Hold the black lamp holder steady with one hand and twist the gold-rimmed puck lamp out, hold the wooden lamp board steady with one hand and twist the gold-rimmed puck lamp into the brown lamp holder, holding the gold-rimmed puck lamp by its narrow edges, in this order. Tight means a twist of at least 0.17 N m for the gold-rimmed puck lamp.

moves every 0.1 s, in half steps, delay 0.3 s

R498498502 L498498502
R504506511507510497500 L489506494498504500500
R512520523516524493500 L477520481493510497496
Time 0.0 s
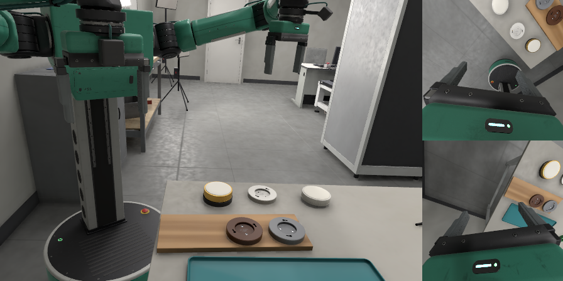C521 R457534366499600500581501559110e366492379 L550524453500600500419500442110e551481546

R520536534525536489500 L466536467489516496500
R528544546533546486497 L455548457485520495500
R531546551538552485500 L450556452485524495497
R533546551538554485497 L450556452483524495494
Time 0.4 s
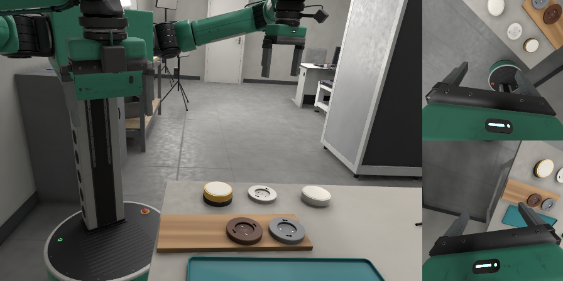C521 R460537369503600507587494549110e367494378 L547527450501600497416499446106e551482545

R535546552538554485500 L450556452483524495500e501520472
R537546550538554485500 L450556454483524495500e500520467
R538548548538554485500 L450558454483524495500e501524465
R538548548538554483500 L450558454484522497495
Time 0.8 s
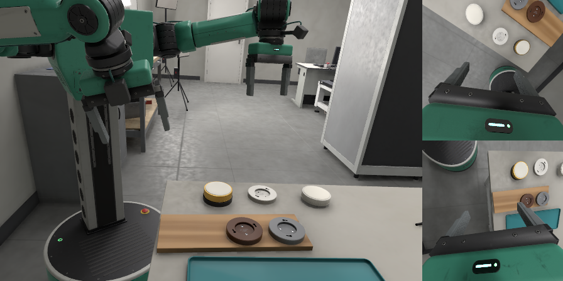C521 R467548380520594529597476509106e364505377 L537539439503599485408497461100e552487541

R538548546538554483500 L450560454484522497500
R538548544536554483496e477552504 L452560456485520495497
R538550544536554485500 L453562456485520495500
R538550544536554485500 L455562459487520495497
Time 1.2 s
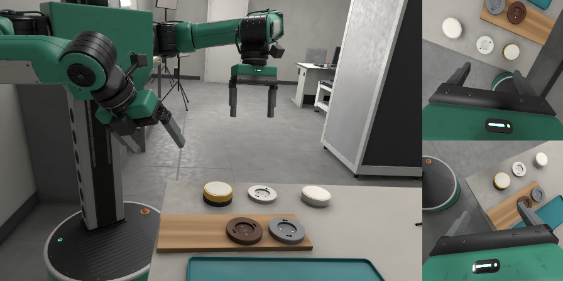C521 R475559390544580540588470463106e359517377 L527552429502596473403496478095e552492534

R541556543538554483500 L455564459486518497500e494534458
R543558539536554483497 L457564461486516497500e490532455
R540556536531548486500 L463560468491512496500
R534552533527540487500e521528506 L474550477494508499500
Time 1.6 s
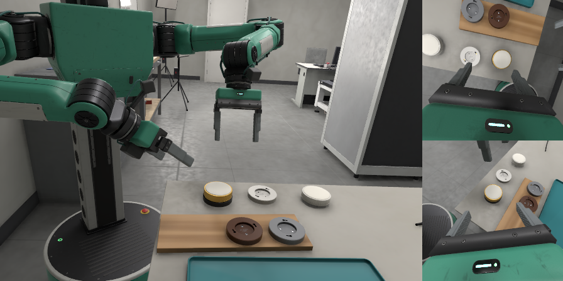C521 R484570399568564537562478425102e354527378 L517566419501593463400498493089e552499526

R531546530525534489500e517558516 L479540482494506499496
R528544526520526492500e515584525 L482538486496506499500
R525542519513518494500e513584529 L485534491
R516528511507512497500e510558522 L491522494
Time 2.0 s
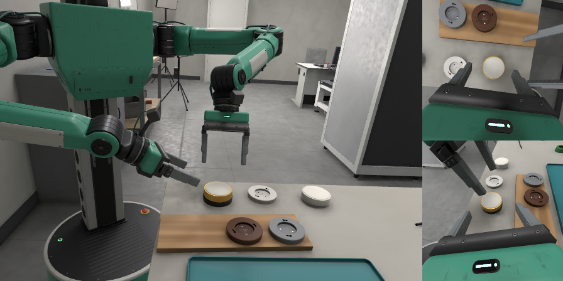C521 R493582406584549524531493405099e356534379 L510578412499591458400499501085e550505518

L496506499498500500500
hold
hold
L498498500
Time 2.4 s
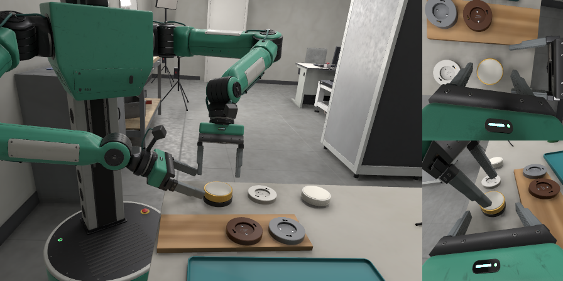C521 R497590409588544517519501402099e358550384 L508584410498590457400500503085e549509515

L498498500
hold
R499496504 L498496502
hold
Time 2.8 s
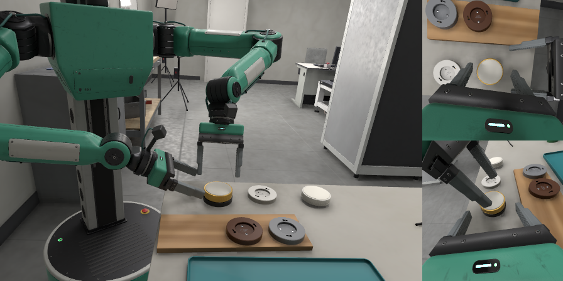C521 R497590409588544517519500402099e358551385 L508584410498590456400500503085e549509515

hold
hold
R507504505 L500506502
R517512507500500500497 L499516504
R529522510 L501528504
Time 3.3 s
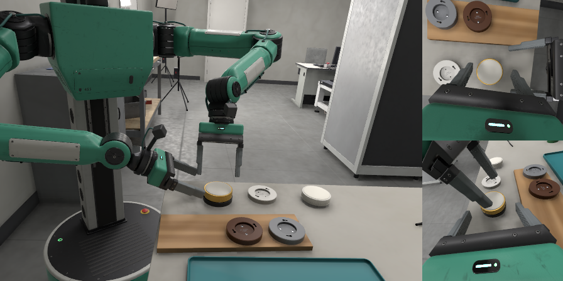C521 R497590409588544517519500402099e358551385 L508584410498590456400500503085e549509515

R537526511 L502534502
R537526511 L502534502
R533522510 L499530504
R527518509 L499524504
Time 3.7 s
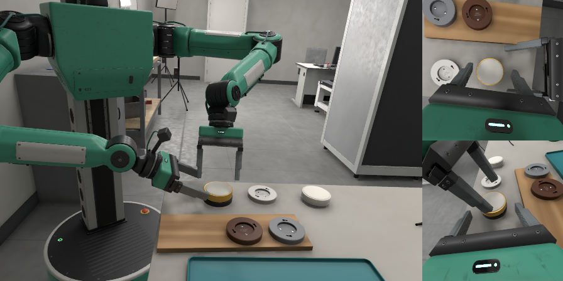C521 R501592410588544517519500402096e362553386 L508588411498590456400500503085e549511515

R523514507 L500518502
R517508505 L498514502
R509504504 L498510502
R504502503
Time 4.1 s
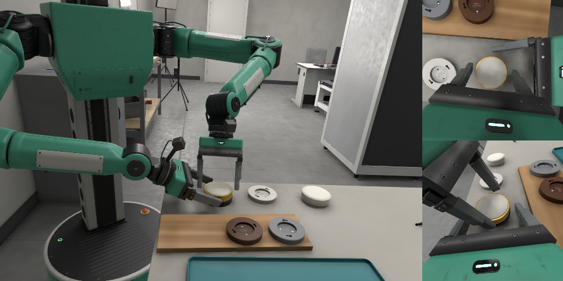C521 R508598412588544517519500402096e370556388 L508594411498590456400500503085e548514514

hold
hold
R498498502498500500494
hold
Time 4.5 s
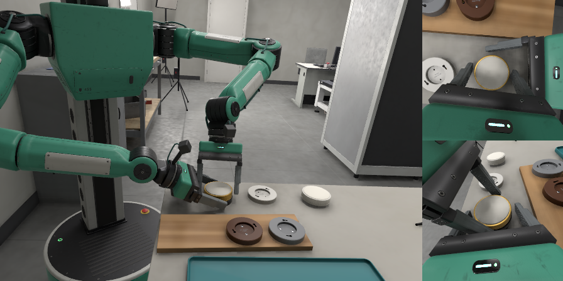C521 R511599412588544517519500402096e373557389 L508597411498590456400500503085e548516514

hold
R497496504500500498494
hold
R498498502500500500494
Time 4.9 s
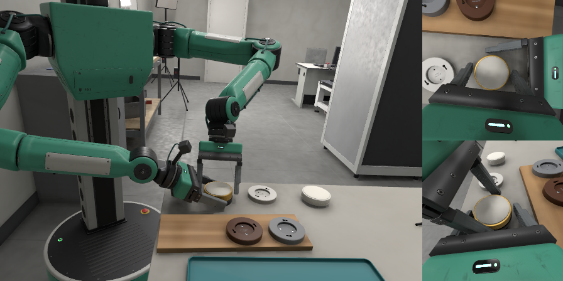C521 R511600412588544517519500402090e373558390 L508597411498590456400500503085e548516514

hold
R500498502500500500494
hold
hold
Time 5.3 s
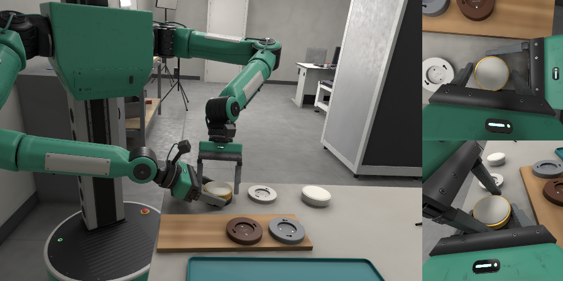C521 R511599413588544517519500402078e372558390 L508597411498590456400500503085e548516514

R498498502
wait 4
L500498502
hold
hold
L498498502
hold
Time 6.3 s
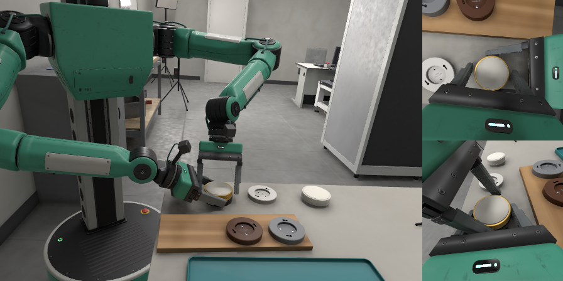C521 R511599412588544517519500402077e372558390 L508597411498590456400500503085e548516514

L498498502500500498494
hold
L498498502500500500494
hold
R498498502 L498498502500500500494
hold
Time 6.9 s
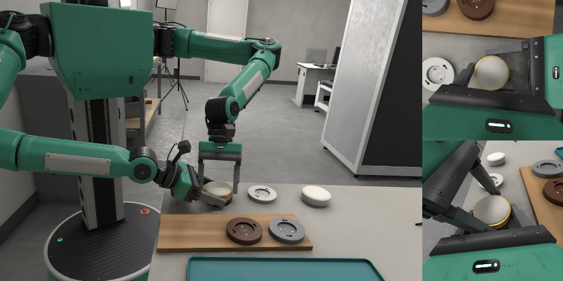C521 R511599412588544517519500402077e372558390 L508597411499590456400500503075e548516514

hold
L498498502500496500500
L500498502500490500500
L500498502500482500500
R498498502 L500498500500476500500
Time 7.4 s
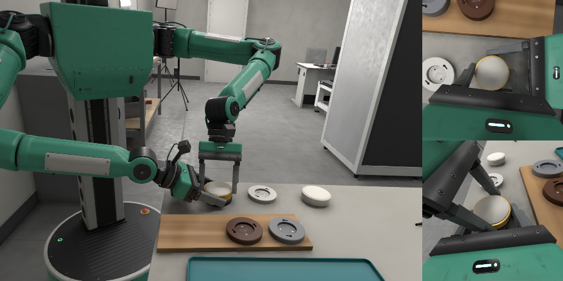C521 R511599412588544517519500402077e372558390 L508597411499590456400500503074e548516514

L498498500500474500500
L498498502500474500500
L500498502500478500500
L500498502500480500500
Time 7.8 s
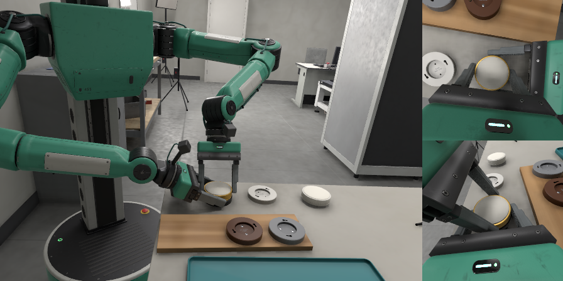C521 R511599412588544518520500402077e372557389 L508597411504590456400500492074e548516513

L500498502498484500500
L498498502498488500500
hold
hold
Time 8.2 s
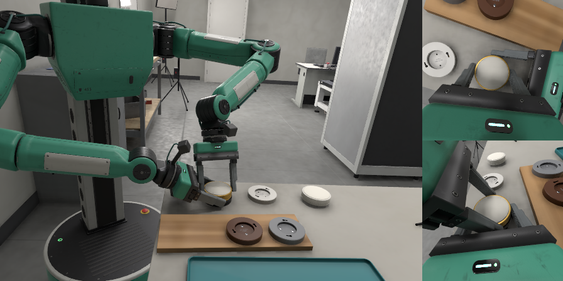C521 R511599412588544517520500402077e372557389 L508597411511590458403500475074e547517511

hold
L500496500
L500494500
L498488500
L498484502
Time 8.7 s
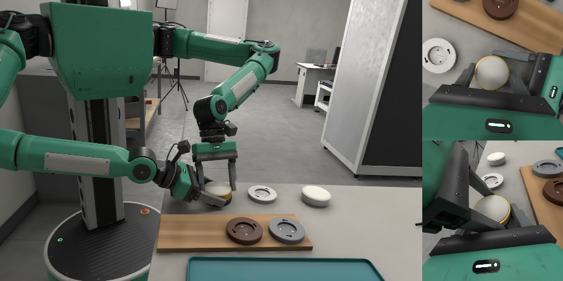C521 R511599412588544517520500402077e372557389 L508597411514590458405500470074e547518510

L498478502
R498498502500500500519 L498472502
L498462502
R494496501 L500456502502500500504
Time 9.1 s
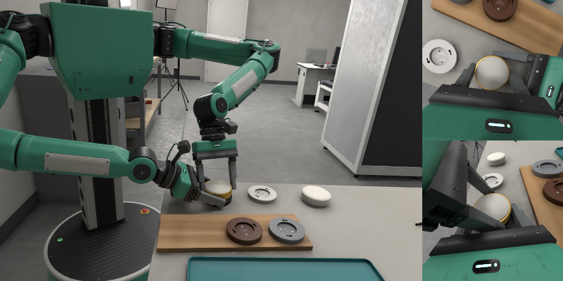C521 R511599412588544517519500402077e372557389 L508595411514590458405500470074e547517510

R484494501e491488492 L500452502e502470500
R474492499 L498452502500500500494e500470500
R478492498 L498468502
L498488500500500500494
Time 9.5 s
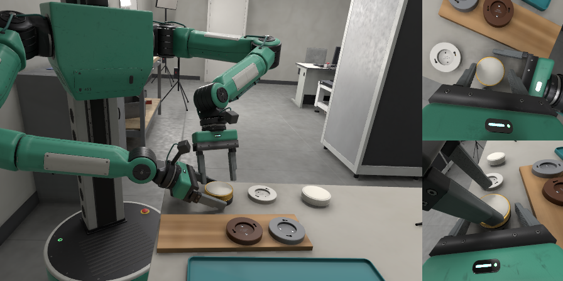C521 R511599412588544517519500402096e372557389 L508588411513590458405500470069e547513511

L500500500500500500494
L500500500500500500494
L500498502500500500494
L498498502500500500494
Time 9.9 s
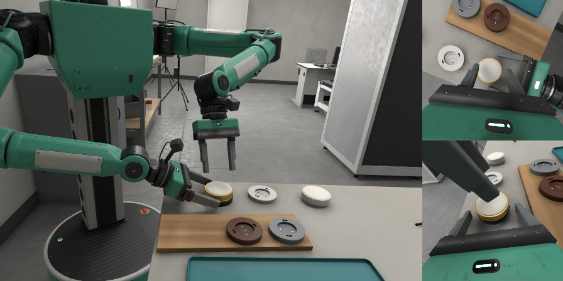C521 R507598412588544517519500402096e368555388 L508582411513590458405500470060e548509512

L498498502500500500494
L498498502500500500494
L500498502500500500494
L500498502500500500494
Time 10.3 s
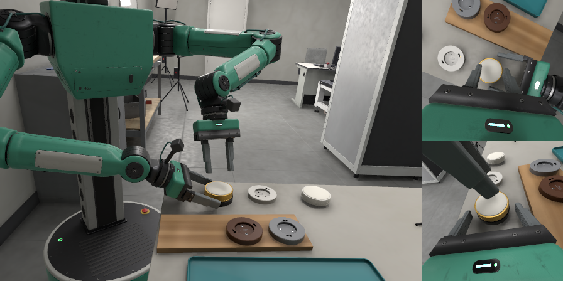C521 R507598412588544517519500402096e369555388 L509582411513590458405500470048e548509512

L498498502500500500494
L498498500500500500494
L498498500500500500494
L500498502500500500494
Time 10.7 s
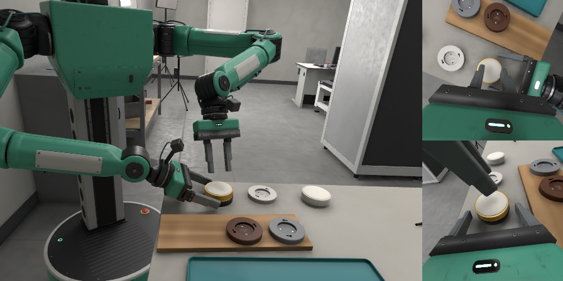C521 R507598412588544517519500402096e368555388 L509582411513590459405500470036e548509512

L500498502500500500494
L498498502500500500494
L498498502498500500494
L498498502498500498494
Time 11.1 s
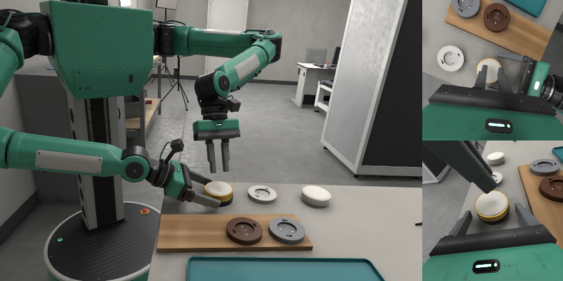C521 R507598412588544517519500402096e369555388 L508582411513590459405500470024e548509512

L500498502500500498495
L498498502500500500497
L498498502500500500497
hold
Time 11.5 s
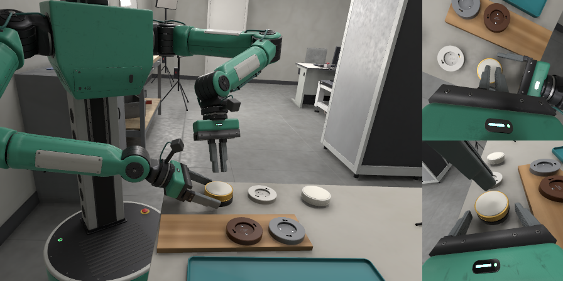C521 R507598412588544517519500402096e369555388 L509582411513590458405500470012e548509512

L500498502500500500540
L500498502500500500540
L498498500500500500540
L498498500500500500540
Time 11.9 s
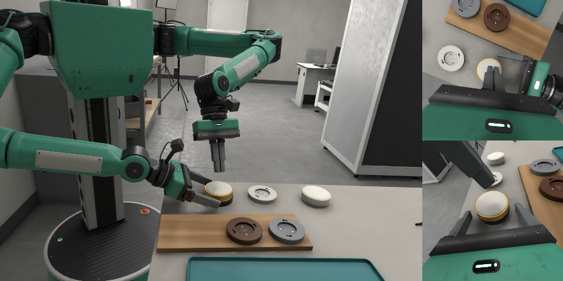C521 R507598412588544517519500402096e369555388 L508582411514590458405501470002e547509512

L498498502500500500539
hold
hold
hold
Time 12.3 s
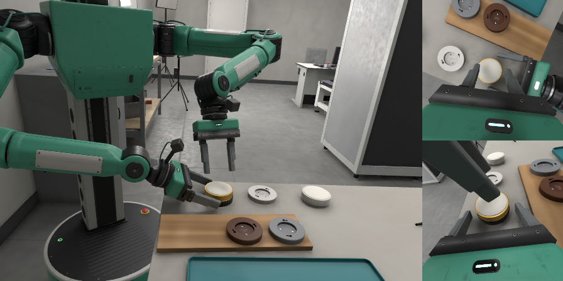C521 R507598412588544517519500402096e369555388 L508582411513590458405500470067e547509512

L500506502
L502520502
L501534504
L501546504
L499548504
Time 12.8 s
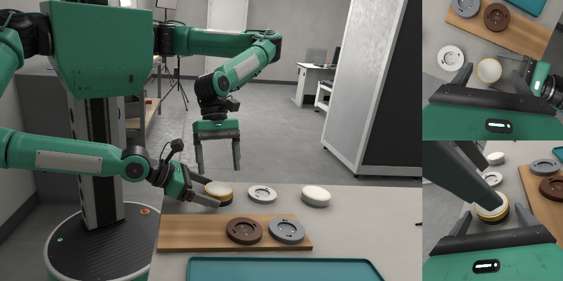C521 R507598412588544517519500402096e369555388 L508582411513590458405500470085e547509512

L499542504
L500532502
L500520502
L498510502
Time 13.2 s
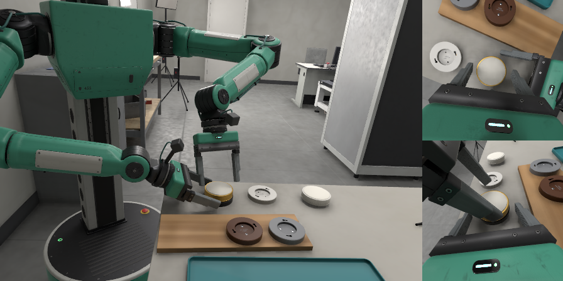C521 R507598412588544517519500402096e369555388 L509591411513590458405500470085e547514511

hold
hold
L500498502500500500494
hold
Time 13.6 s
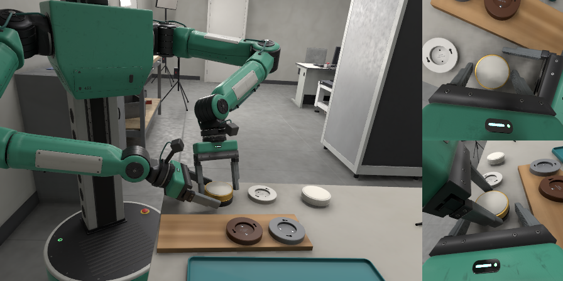C521 R507598412588544517519500402096e369555388 L509597412513590458405500470085e547517511

hold
L498498502500500500494
hold
L498498500500500500494
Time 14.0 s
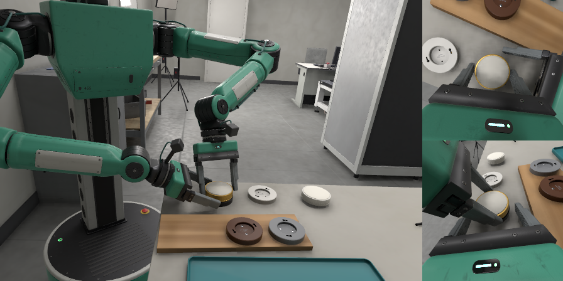C521 R507598412588544517519500402096e369555388 L509597412513590458405500470079e547517511

hold
hold
hold
hold
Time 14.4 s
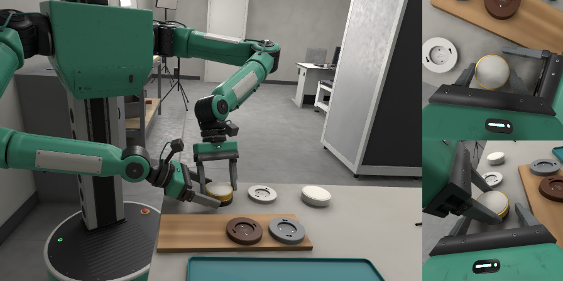C521 R507598412588544517519500402096e369555388 L509597412513590459405500470074e547517511

R482482499501500496500 L498482502
R468466496502500490500 L500464502500500502500
R462454495504500480500 L500440502497500506500
R468448498506500471500 L502424502496500511500
R474446499506500467500 L506414503496500522500
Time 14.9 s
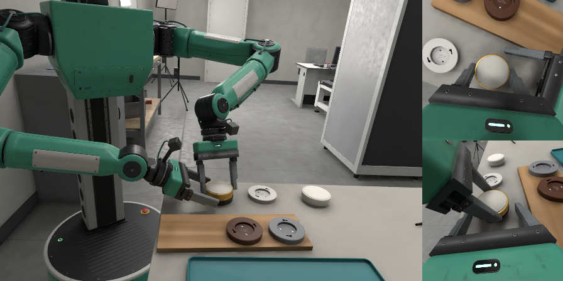C521 R505596411589542517519500402096e367555388 L509595411513590458405500470074e547517511

R480448500506500467500 L509416504494500529500
R486452499506500469500 L512426502494500533500
R487456502506500469500 L512436502494500533500
R488456500506500467500 L512442502494500533500
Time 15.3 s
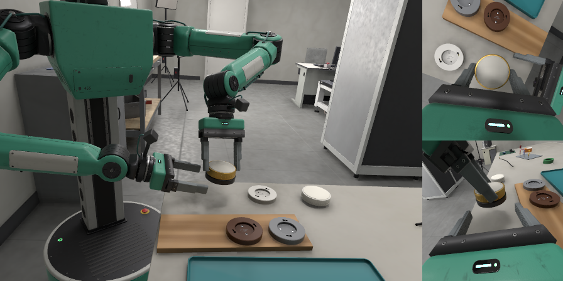C521 R499585410596522519519500402096e357556387 L510579412502590456405488470074e549511517

R488460500506500469500 L510446502493500535500e510506534
R492464500505500474500 L510452502494500533500
R493472503504500480500 L510456502492500529500
R496484501502500488500 L507464503495500526500
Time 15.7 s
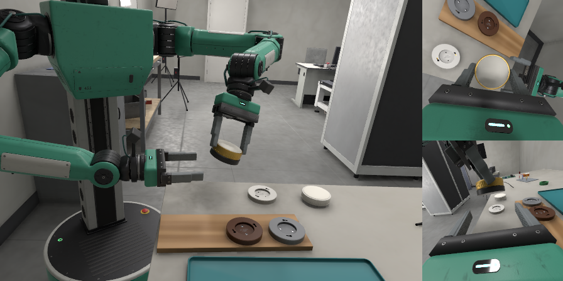C521 R496576409598498519519500402096e353555387 L513566412480585452412463471074e552510526

R498494502 L506470503496500520500
L502484502498500512500
L500492502
hold
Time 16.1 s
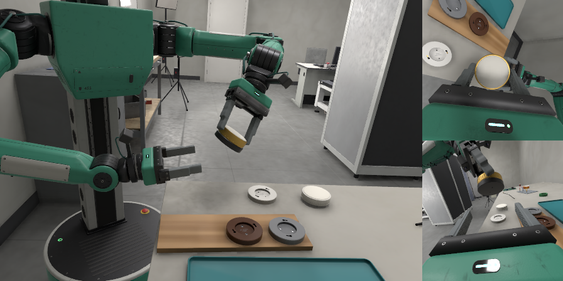C521 R495572409597486519519500402096e353556387 L515557412463577448421444473074e554512532

hold
hold
R500502502497500504500 L494508501502502492500
R502508502496498509500 L492518500503502484500
R504512501497498516500 L488528498502500478500
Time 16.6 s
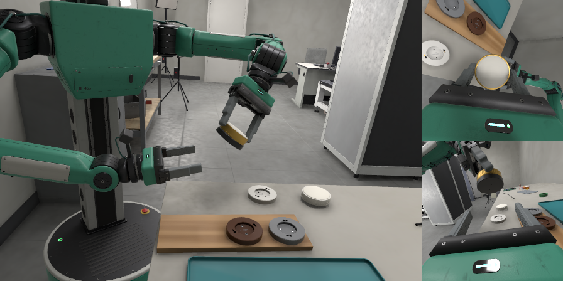C521 R495572409597486519519500402096e353556387 L515556412461576448423442473074e554513534

R504518501496496520500 L488536498503500472500
R506522503493496525500 L486544499506502467500
R508526502493496527500 L486548499507502465500e490484457
R511530504494496529500 L486552499505502464500e488484457
